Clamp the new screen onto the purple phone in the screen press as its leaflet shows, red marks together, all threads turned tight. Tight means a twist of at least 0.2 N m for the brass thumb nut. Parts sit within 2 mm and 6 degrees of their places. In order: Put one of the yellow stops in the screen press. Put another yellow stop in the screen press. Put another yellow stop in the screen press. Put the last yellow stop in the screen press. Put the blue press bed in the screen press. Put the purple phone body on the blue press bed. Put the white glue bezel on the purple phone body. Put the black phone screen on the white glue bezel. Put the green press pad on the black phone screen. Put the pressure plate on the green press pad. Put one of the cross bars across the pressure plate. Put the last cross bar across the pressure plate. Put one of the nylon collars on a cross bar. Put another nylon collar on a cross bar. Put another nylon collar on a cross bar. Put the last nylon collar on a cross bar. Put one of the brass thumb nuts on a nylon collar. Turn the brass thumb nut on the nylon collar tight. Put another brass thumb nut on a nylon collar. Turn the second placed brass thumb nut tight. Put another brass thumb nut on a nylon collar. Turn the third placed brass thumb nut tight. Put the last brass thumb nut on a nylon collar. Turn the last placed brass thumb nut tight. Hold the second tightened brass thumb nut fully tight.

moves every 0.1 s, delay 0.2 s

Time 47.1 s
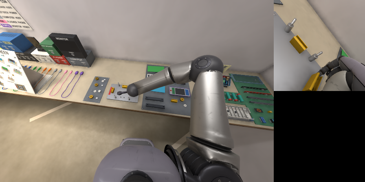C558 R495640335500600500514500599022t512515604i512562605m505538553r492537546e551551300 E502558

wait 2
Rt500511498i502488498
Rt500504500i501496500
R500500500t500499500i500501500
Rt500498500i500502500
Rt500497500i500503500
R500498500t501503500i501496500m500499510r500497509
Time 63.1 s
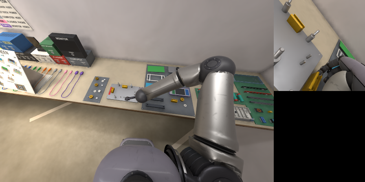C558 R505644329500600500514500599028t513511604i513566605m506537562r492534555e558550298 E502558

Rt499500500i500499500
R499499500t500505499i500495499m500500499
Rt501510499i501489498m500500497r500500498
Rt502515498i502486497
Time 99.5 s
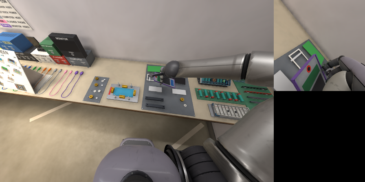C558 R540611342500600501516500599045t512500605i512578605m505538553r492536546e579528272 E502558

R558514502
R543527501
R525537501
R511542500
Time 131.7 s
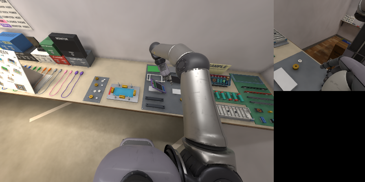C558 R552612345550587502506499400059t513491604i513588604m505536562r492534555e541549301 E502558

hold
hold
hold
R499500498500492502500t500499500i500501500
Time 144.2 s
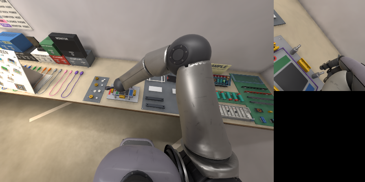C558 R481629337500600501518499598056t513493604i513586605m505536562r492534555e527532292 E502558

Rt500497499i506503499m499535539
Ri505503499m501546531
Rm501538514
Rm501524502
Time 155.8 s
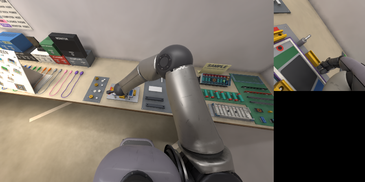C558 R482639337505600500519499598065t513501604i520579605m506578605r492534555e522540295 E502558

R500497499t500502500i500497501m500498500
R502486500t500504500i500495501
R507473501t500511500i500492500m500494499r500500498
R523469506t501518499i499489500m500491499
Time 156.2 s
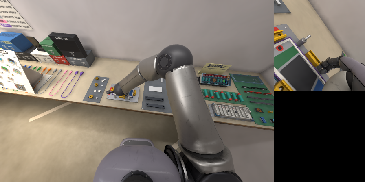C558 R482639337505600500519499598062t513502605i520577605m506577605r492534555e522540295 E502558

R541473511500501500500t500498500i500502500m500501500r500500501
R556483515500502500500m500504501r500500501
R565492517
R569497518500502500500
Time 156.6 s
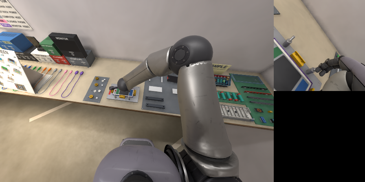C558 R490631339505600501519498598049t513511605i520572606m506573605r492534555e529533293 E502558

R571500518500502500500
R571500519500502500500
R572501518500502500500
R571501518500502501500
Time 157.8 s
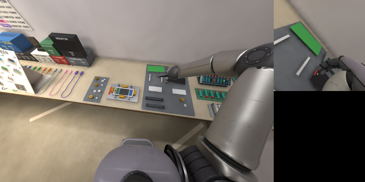C558 R557630357502600500525499597059t513504605i520575606m506576606r492534555e567532285 E502558

R563510518501501501500e515522504
R555512516e523528501
R545513512
R529509507
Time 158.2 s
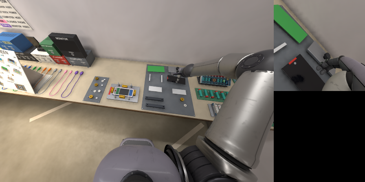C558 R578633362500600500527500596059t513504605i520575606m506576606r492534555e572536285 E502558

R515505503
hold
hold
hold
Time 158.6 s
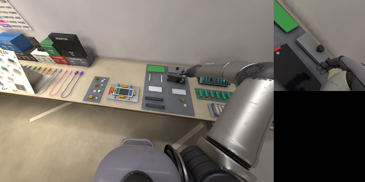C558 R588636365500600501527499596059t513504605i520575606m506576606r492534555e578544284 E502558

hold
R500503500
R499507501
R499513501
R499517500
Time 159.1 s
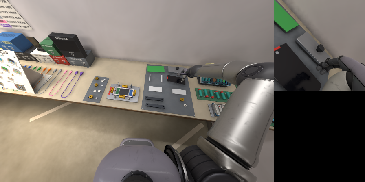C558 R588637365500600501527499596059t513504605i520575606m506576606r492534555e579545285 E502558

R499518499
R499514499t500502500i500497500m500496500
Rt500509500i500491500m500495500
Ri500495500
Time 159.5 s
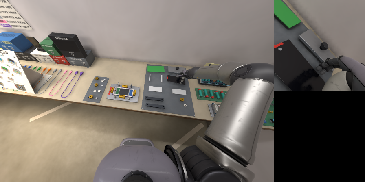C558 R588642365500600501527499596059t513504605i520575606m506576606r492534555e577547287 E502558

Rt500504500i500496500m500495500
R500505499499501500500t500503500i500501500
Rm500500499
hold
Rt501504500
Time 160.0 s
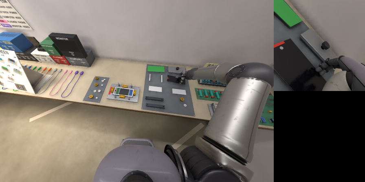C558 R588643366500600502527498596054t512506605i520572606m506574605r492534555e576548289 E502558

hold
Rt501504500m500500501
Rt501504500
hold
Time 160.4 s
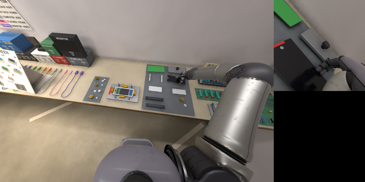C558 R588643365500600501527499596054t512507605i520573605m506575605r492534555e576548289 E502558

Rt501504500
hold
Ri500498500m500498500
Rt501516499i499493500m499492500r500500498
Rt502526496i499487499m499487498
Rt502529494i499486499m499485498r500500497
hold
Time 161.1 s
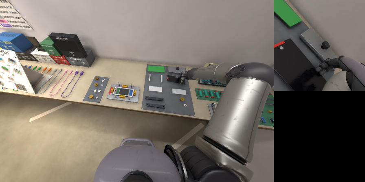C558 R588643366500600501527499596052t512508605i520572605m505574605r492534554e576548289 E502558

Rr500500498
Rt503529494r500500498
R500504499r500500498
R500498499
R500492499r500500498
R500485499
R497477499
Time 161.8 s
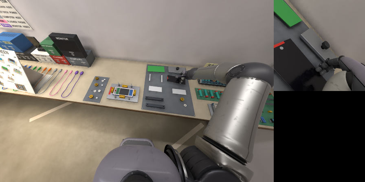C558 R588643365500600501527499596051t512509605i520572606m505574605r492534550e576548289 E502558

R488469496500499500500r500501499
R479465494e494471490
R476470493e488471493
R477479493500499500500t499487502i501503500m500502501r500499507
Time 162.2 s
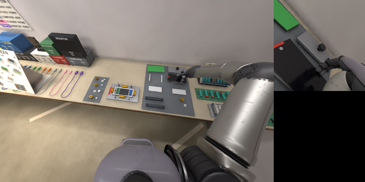C558 R587637365500600501527499596051t511509605i520572606m505574605r492534548e578545285 E502558

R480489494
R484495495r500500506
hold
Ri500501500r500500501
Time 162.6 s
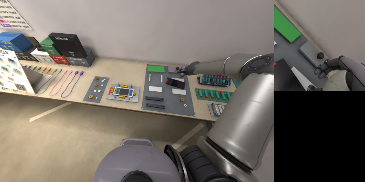C558 R580629363500600501526499597031t513520604i520564605m505565605r492533553e574537284 E502558

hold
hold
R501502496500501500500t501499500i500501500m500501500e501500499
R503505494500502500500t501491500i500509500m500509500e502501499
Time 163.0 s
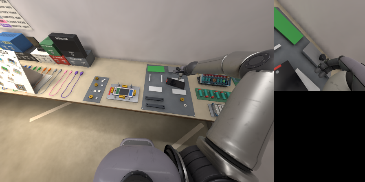C558 R578629362500600501526499597041t512512605i520566605m505567605r492534556e572535284 E502558

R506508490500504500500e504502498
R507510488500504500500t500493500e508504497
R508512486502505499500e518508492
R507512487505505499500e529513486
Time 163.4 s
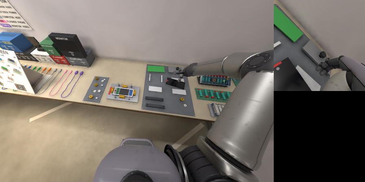C558 R579631361500600501528499596056t513505605i520574605m505574605r492534556e573535284 E502558

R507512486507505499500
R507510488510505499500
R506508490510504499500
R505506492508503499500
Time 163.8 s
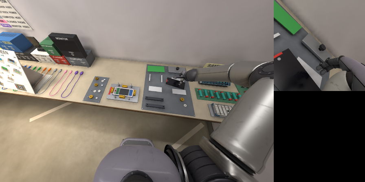C558 R582635356501600505534495594059t513503605i520575605m505575605r492534556e580539280 E502558

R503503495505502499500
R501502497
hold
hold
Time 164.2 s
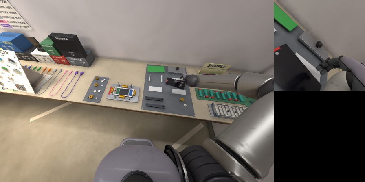C558 R584637354502599513537487592059t513503605i520575605m505575605r492534556e589545274 E502558

hold
R499500499
R499502500
R499503500
R500504500
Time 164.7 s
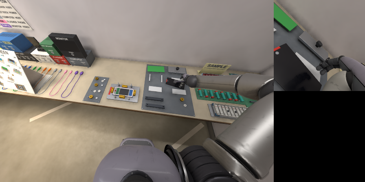C558 R584638354502599514537487592059t513503605i520575605m505575605r492534556e590546274 E502558

R500509501
R500515501
R499517502
R499515501t500503500i500495500m500496500
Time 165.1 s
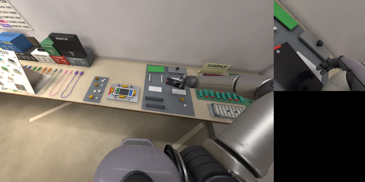C558 R584640355502599513537487592059t513503605i520575605m505575605r492534556e590547275 E502558

R499509501t500504500i500494500m500495500
R499504500500499501500t500504500i500494500m500495500
Rt500505500i500494500m500495500
Ri500499500
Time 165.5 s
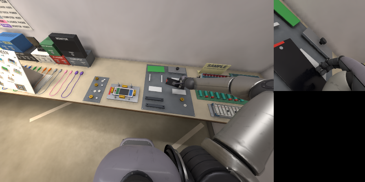C558 R584643356503599514537486592056t512504605i520572605m505574605r492534556e590551277 E502558

R499504499499500500500m501495500
Rt500505500
hold
Rt500505500m500500501
Rt500505500
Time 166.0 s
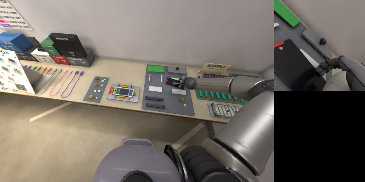C558 R584643356502599514537486592054t512505604i520571605m505573605r492534556e590551277 E502558

Rt500505500
Rt501501500
Rt501511499i499494500m500495499r500500499
Rt502522497i499488499m500489498r500500497
Rt503531494i499484498m500485497
hold
Rr500500498
Rr500500498
Rr500500498
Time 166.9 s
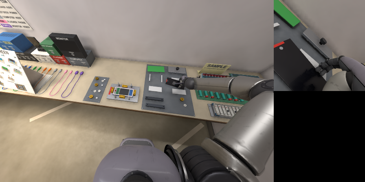C558 R584643356502599514537486592052t512508605i520571605m505573605r492534552e590551277 E502558

hold
Rr500500498
hold
R499500499
R499495499r500501498
R499488500
R498480500
R494470499499500500500e494476494
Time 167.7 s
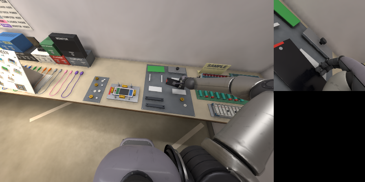C558 R584643355502599514537487592052t512508605i520571605m505573605r492534549e590550276 E502558

R488464497497499500500t503530494r499501499e487468496
R474467495495498500500e481466500
R460474493494497501500
R448484490494496501500
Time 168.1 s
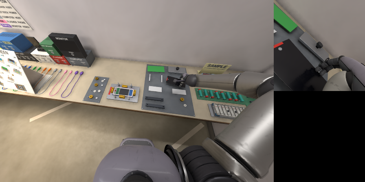C558 R583636355502599512537488592051t511508605i521571605m506573605r492535547e588544275 E502558

R442490489494495500500
R439494488494495500500
R438494488494495500500e471486513
R437495488496495500500
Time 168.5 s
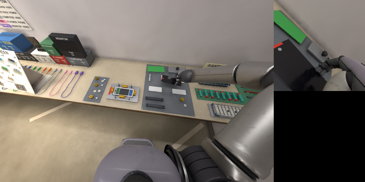C558 R569629353501600506533494594051t511508604i521570605m506573605r491536547e581535277 E502558

R437495488498495500500
R437496487499494500500
R437495487499494500500
R437495487500495501500
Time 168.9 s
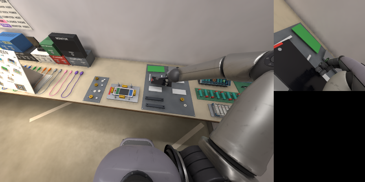C558 R549628349501600501528498596051t511508604i521570605m506573605r491536547e572531281 E502558

R437495487500495501500
R437496487500496501500e468498513
R437497487500496500500e465500513
R437498487500496500500
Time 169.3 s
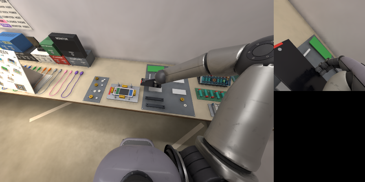C558 R530626345500600501522499597051t511508604i521570605m506573605r491536547e562528285 E502558

R437498488
R437499487
R437499487500498500500
R437501487
